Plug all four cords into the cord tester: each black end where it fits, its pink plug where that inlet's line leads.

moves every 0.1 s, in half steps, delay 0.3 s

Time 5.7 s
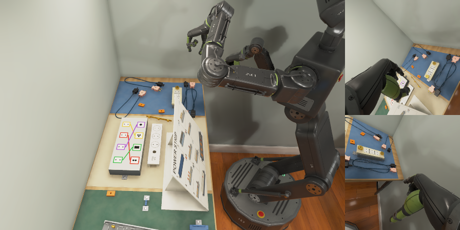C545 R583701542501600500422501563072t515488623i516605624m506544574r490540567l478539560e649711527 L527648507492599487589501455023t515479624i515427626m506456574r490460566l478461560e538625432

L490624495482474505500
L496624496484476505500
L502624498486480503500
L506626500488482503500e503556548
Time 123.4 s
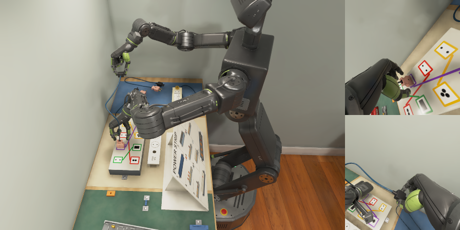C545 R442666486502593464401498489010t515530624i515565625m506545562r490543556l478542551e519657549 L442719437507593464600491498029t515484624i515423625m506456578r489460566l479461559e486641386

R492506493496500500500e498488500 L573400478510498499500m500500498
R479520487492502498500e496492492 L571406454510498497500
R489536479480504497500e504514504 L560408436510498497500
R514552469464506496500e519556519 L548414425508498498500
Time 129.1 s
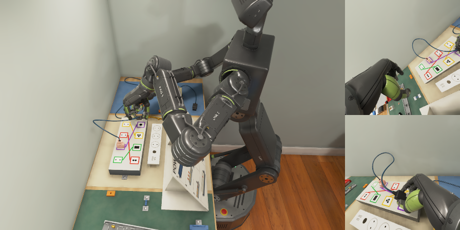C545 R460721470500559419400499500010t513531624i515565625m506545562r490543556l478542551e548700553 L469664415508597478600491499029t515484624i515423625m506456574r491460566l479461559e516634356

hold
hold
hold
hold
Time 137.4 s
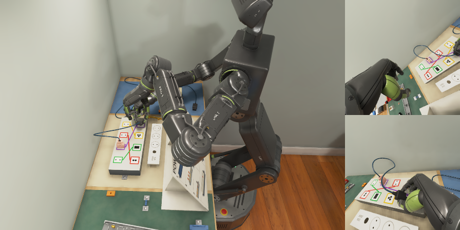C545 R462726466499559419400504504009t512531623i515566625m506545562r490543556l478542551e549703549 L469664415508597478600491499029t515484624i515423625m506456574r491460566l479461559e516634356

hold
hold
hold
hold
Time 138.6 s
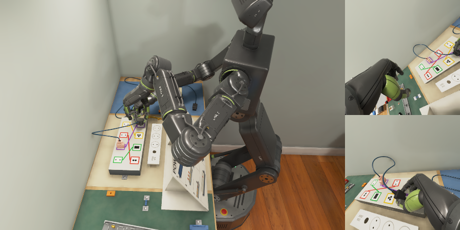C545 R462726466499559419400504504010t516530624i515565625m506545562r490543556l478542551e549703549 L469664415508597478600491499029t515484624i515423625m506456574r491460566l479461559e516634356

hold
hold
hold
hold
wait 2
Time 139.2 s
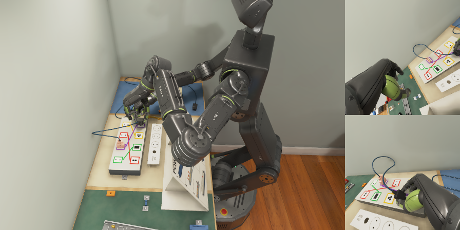C545 R462726466499559419400504504010t516530624i515565625m506545562r490543556l478542551e549703549 L469664415508597478600491499029t515484624i515423625m506456574r491460566l479461559e516634356

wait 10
Rt502537482
hold
hold
hold
hold
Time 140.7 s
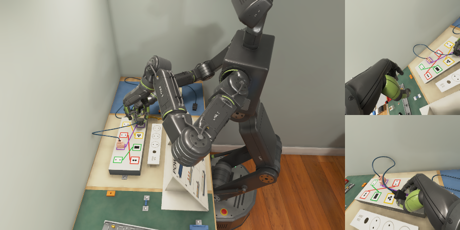C545 R462726466499559419400504504010t515530624i515565625m506545562r490543556l478542551e549703549 L469664415508597478600491499029t515484624i515423625m506456574r491460566l479461559e516634356

hold
hold
hold
hold
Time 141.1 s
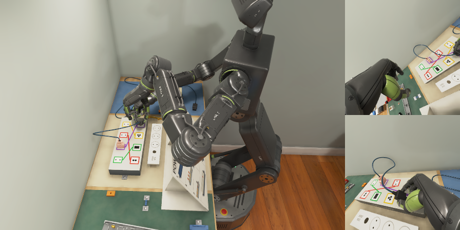C545 R462726466499559419400504504009t512531624i515566625m506545562r490543556l478542551e549703549 L469664415508597478600491499029t515484624i515423625m506456574r491460566l479461559e516634356

hold
Rt507537482
hold
hold
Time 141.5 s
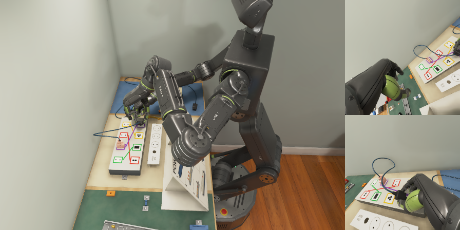C545 R462726466499559419400504504009t512531623i515566625m506545562r490543556l478542551e549703549 L469664415508597478600491499029t515484624i515423625m506456574r491460566l479461559e516634356

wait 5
Rt508537482
hold
hold
hold
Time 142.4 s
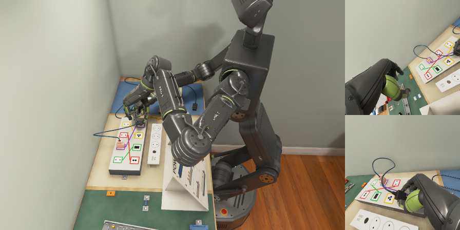C545 R462726466499559419400504504009t512531623i515566625m506545562r490543556l478542551e549703549 L469664415508597478600491499029t515484624i515423625m506456574r491460566l479461559e516634356

hold
hold
hold
hold
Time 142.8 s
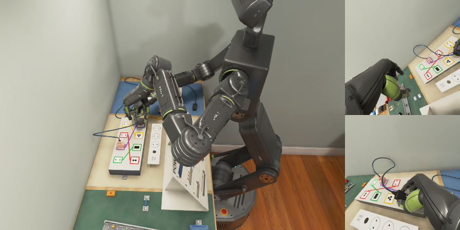C545 R462726466499559419400504504010t514531624i515565625m506545562r490543556l478542551e549703549 L469664415508597478600491499029t515484624i515423625m506456574r491459566l479461559e516634356

hold
hold
hold
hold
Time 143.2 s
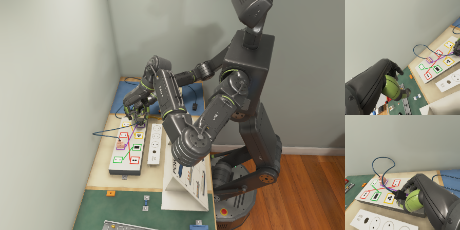C545 R462726466499559419400504504010t514531624i515565625m506545562r490543556l478542551e549703549 L469664415508597478600491499029t515484624i515423625m506456574r491460566l479461559e516634356

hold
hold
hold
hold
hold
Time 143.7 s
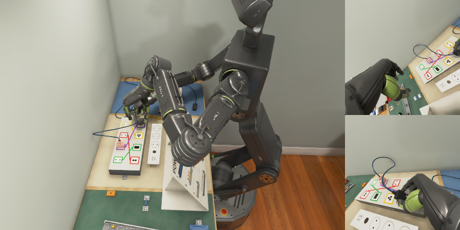C545 R462726466499559419400504504010t514531624i515565625m506545562r490543556l478542551e549703549 L469664415508597478600491499029t515484624i515423625m506456574r491460566l479461559e516634356

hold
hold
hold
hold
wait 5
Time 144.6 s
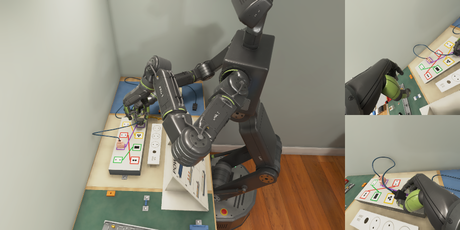C545 R462726466499559419400504504010t515531624i515565625m506545562r490543556l478542551e549703549 L469664415508597478600491499029t515484624i515423625m506456574r491460566l479461559e516634356

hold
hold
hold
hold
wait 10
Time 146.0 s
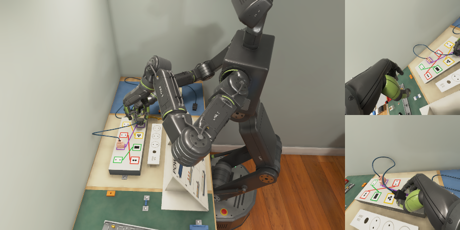C545 R462726466499559419400504504010t515530624i515565625m506545562r490543556l478542551e549703549 L469664415508597478600491499029t515484624i515423625m506456574r491460566l479461559e516634356

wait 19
Rt504537482
hold
hold
hold
hold
hold
hold
hold
hold
hold
R500500502t502532486i507466484
Rt501528489i506469487
R500502502t501525490i505472489
R502504502t501523491i505474490
R502504502t501522492i504476491
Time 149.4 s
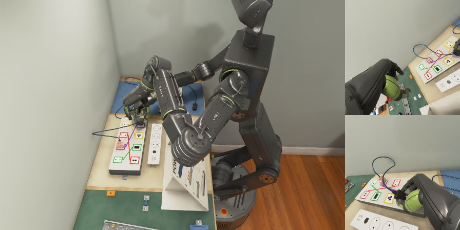C545 R461726466499559419400504504010t515530624i515565625m506545562r490543556l478542551e549703549 L469664415508597478600491499029t515484624i515423625m506456574r491460566l479461559e516634356

R502504502t502520493i502477491
R502504502t504519494i499478492
Rt505519494
Ri502479493
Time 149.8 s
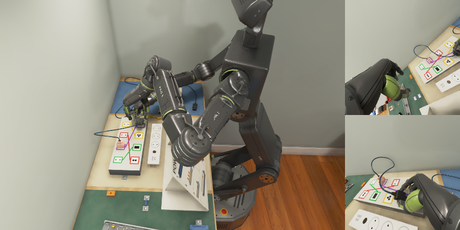C545 R461727466499559419400504504010t512530623i519565625m506545562r490543556l478542551e549703549 L469664415508597478600491499029t515484624i515423625m506456574r491460566l479461559e516634356

R502500500i503480493
hold
hold
Rt502519494
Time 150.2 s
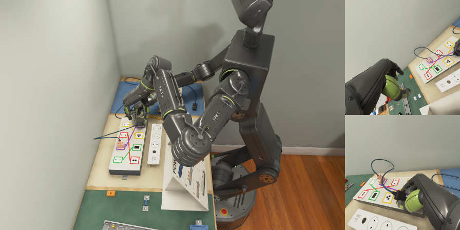C545 R461728466499559419400504504011t514529624i515565625m506545562r490543556l478542551e549703549 L469664415508597478600491499029t515484624i515423625m506456574r491460566l479461559e516634356

hold
hold
hold
Rt502516496i503484495
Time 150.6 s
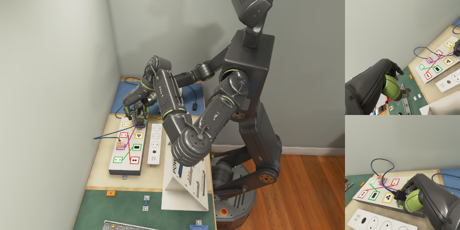C545 R461728466499559419400504504011t514529624i515565625m506545562r490543556l478542551e549703548 L469664415508597478600491499029t515484624i515423625m506456574r491460566l479461559e516634356

R502496502t501513497i502486496
R502496506t501512497i502487497
R502494508t501511497i502489497
R503494510t501510497
R503494512t501510498i502490497
R503496512t501509498
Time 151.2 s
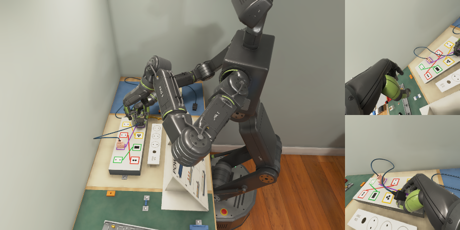C545 R461728466499559419400504504012t514528624i515565625m506545562r490543556l478542551e549703549 L469664415508597478600491499029t515484624i515423625m506456574r491460566l479461559e516634356

R503496512i501491498
R503498512
R503500510
R502500508
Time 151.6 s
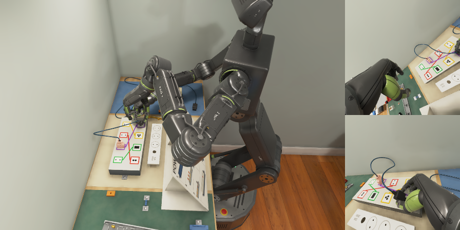C545 R461727468499559419400504504012t515528624i516565625m506545562r490543556l478542551e549703550 L469664415508597478600491499029t515484624i515423625m506456574r491460566l479461559e516634356

R502500508
hold
hold
Ri501491498
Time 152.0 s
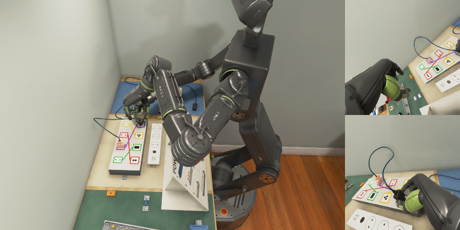C545 R461727470499559419400503504012t515528624i516565625m506545562r490543556l478542551e550703551 L469664415508597478600491499029t515484624i515423625m506456574r491460566l479461559e516634356

hold
Rt499510497i501490497m500500501
R504500500t500515496i502485495
R504498496
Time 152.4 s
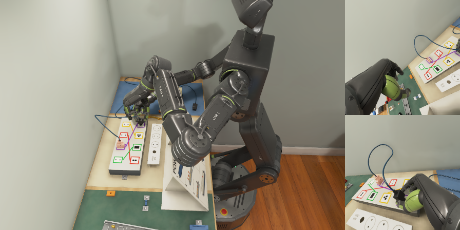C545 R461727470499559419400503504012t515528624i516565626m506545562r490543556l478542551e550703552 L469664415508597478600491499029t515484624i515423625m506456574r491460566l479461559e516634356

R504498494t500516496i502484495
R504500494
R502502496
R502504498
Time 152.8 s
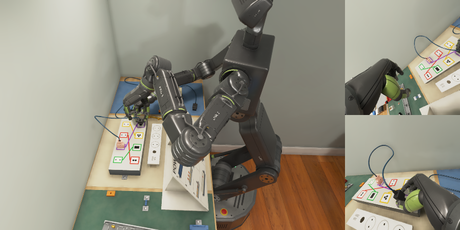C545 R461727469499559419400504504012t515528624i516565625m506545563r490543556l478542551e550703551 L469664415508597478600491499029t515484624i515423625m506456574r491460566l479461559e516634356

R502504502
R504504504
R504504508
R503504510
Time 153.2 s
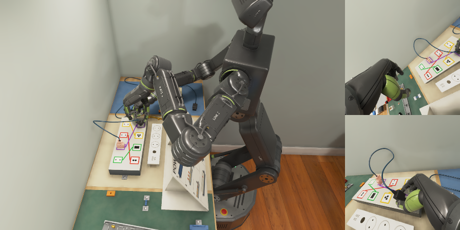C545 R461727468499559419400503504011t515528624i516565625m506545563r490543556l478542551e549703550 L469664415508597478600491499029t515484624i515423625m506456574r491460566l479461559e516634356

R503506510
R505506510
R505506510
hold
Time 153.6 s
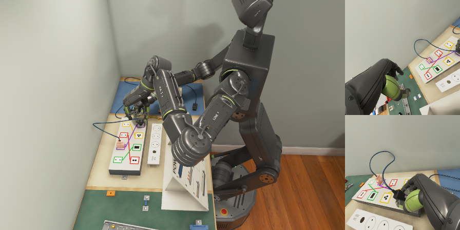C545 R461727469499558419400503504011t516528624i516565625m506545563r490543556l478542551e550703551 L469664415508597478600491499029t515484624i515423625m506456574r491460566l479461559e516634356

hold
hold
hold
hold
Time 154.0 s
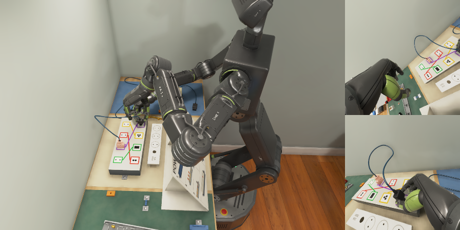C545 R461727470499558419400503504011t516529624i516565625m506545563r490543556l478542551e550703552 L469664415508597478600491499029t515484624i515423625m506456574r491460566l479461559e516634356

R502500502500500500500t499523492i503477492
R502494498t500528489i504473489
R504490498
R502488500498498502500i505472489
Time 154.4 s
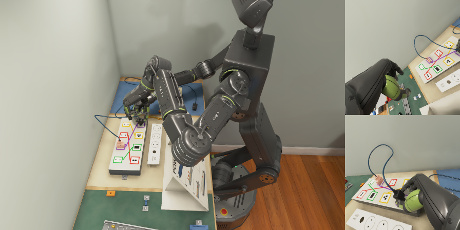C545 R461727470499558419400503504011t516529624i516565625m506545563r490543556l478542551e550703552 L469664415508597478600491499029t515484624i515423625m506456574r491459566l479461559e516634356

R502490502492500502500
R502496502486500501500
R504500500482500501500
R502502498482500503500
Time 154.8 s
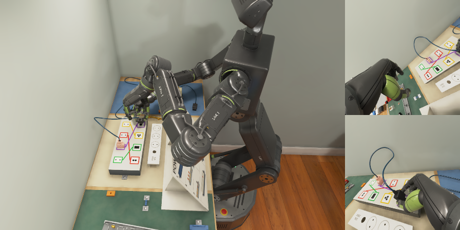C545 R461726470499557418400502503010t514529624i515565625m506545563r490543556l478542551e550703552 L469664415508597478600491499029t515484624i515423625m506456574r491459566l479461559e516634356

R502502500488500503500
hold
hold
hold
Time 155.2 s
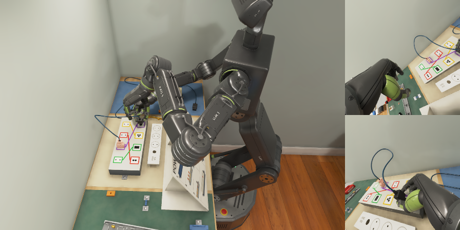C545 R461726469498547412400502503010t514530624i515565625m506545563r490543556l478542551e551704552 L469664415508597478600491499029t515484624i515423625m506456574r491460566l479461559e516634356

hold
hold
R504496500
R504498498
R504500496
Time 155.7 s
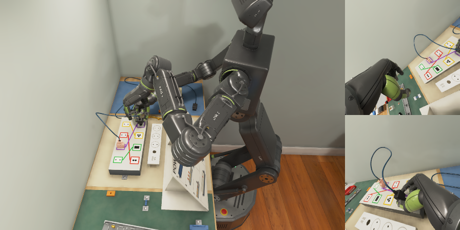C545 R461726469498546411400502503010t514530624i515565625m506545563r490543556l478542551e551704552 L469664415508597478600491499029t515484624i515423625m506456574r491460566l479461559e516634356

R504500498
R504502500
R502504502
R502504502
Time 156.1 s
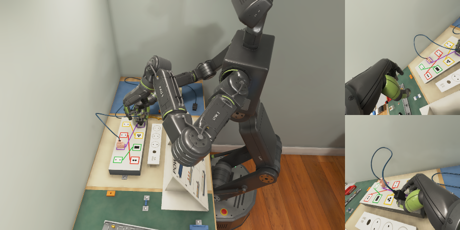C545 R461726469498546411400502503010t514530624i515565625m506545563r490543556l478542551e551704552 L469664415508597478600491499029t515484624i515423625m506456574r491459566l479461559e516634356

R502502502
R502504502
R502504500
R504506502
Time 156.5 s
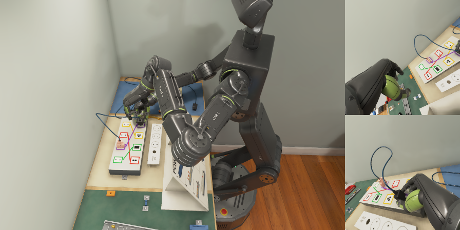C545 R461727468498546411400502503010t514530624i515565625m506545563r490543556l478542551e552704551 L469664415508597478600491499029t515484624i515423625m506456574r491459566l479461559e516634356

R502498502
hold
hold
hold
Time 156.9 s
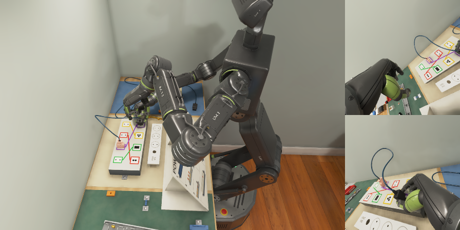C545 R461728468498546411400501503010t515530624i515565625m506545563r490543556l478542551e552704551 L469664415508597478600491499029t515484624i515423625m506456574r491460566l479461559e516634356

hold
hold
hold
hold
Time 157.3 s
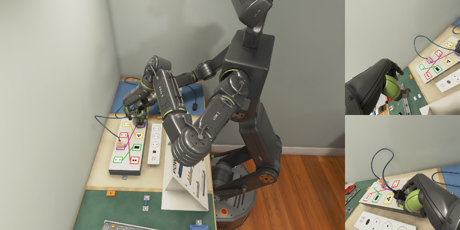C545 R461728468498546411400502503010t515530624i515565625m506545563r490543556l478542551e551704551 L469664415508597478600491499029t515484624i515423625m506456574r491459566l479461559e516634356

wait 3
R504498504
Rt501523492i504475490m500500499
R502500506t501520494i504477492
R502500508t501518494i504479493
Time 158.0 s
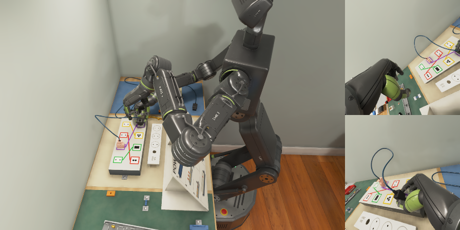C545 R461728469498546411400502503010t515530624i515565625m506545563r490543556l478542551e551704551 L469664415508597478600491499029t515484624i515423625m506456574r491460566l479461559e516634356

R503502510t501517495i504481494
R502502508i502482494
R502502508t500516495i501483494
R502502506
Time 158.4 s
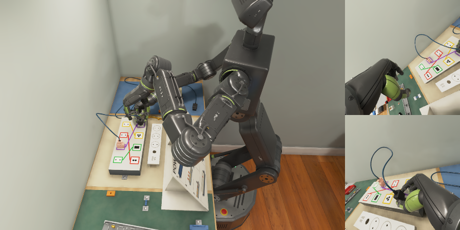C545 R462728470498546411400502503011t515529624i516565626m506545562r490543556l478542551e552704552 L469664415508597478600491499029t515484624i515423625m506456574r491460566l479461559e516634356

R502502506t500515496i501484495
Ri502484495
hold
Rt500515496
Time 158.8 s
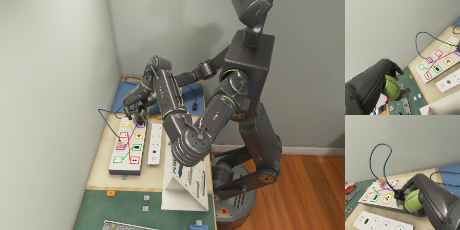C545 R461728470498546411400501503011t515529624i516565625m506545562r490543556l478542551e552704552 L469664415508597478600491499029t515484624i515423625m506456574r491460566l479461559e516634356

hold
Rt500514496i502485496
R504500500508498500500t500513496i502486496
R504500500516498499500
R504498500524500499500t500512497i502486496
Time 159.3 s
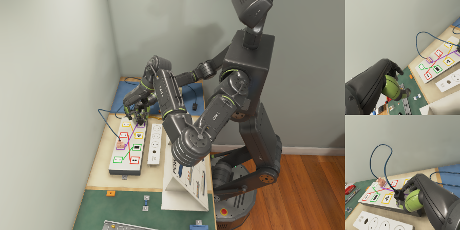C545 R461728471498546411400501503011t515529624i515565625m506545562r490543556l478542551e552704553 L469664415508597478600491499029t515484624i515423625m506456574r491460566l479461559e516634356

R504496498530500498500
R504494498534500498500i501487496
R504494498534500498500
R502494498534500500500
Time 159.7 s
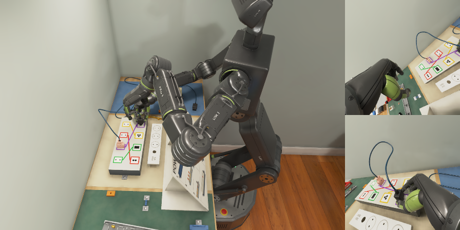C545 R461728471499555416400502503011t515529624i516565625m506545562r490543556l478542551e551703553 L469664415508597478600491499029t515484624i515423625m506456574r491460566l479461559e516634356

R502494498534500500500
R504494498534500498500
R504496496534500498500t500512497
R502496496534498498500
